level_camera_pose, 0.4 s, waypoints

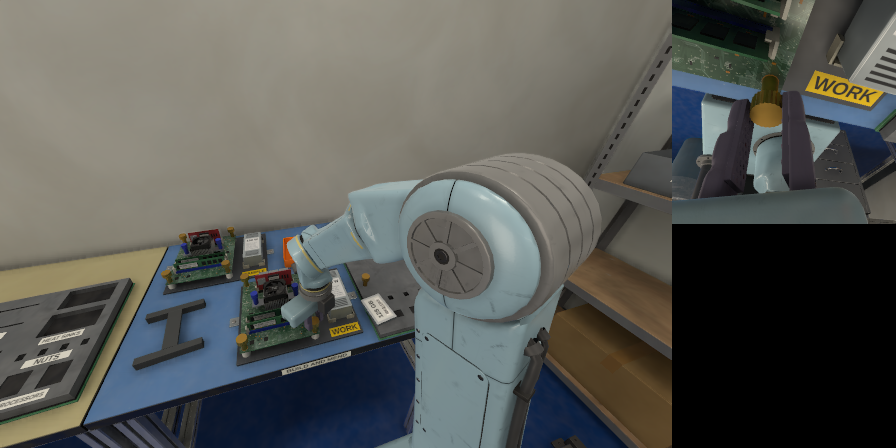R -43 481 363, 0 100 0, 70 0 71, 22. Camera 527, 0 53 85, 100 0 0
R489620341500600500570500571022

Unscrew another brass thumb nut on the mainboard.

R488620341500600500498500600015
